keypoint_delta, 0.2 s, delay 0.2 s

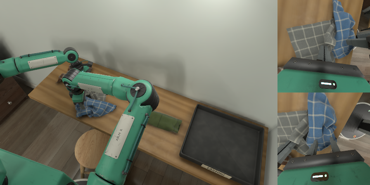R -296 862 565, 0 100 0, 7 0 -100, 42. L -296 872 686, 27 91 -30, -44 -16 -88, 2. Base. Camera 927, 0 80 60, 100 0 0

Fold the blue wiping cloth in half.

R497510501502501500500501500 L500500500502501504498499496 B500500500
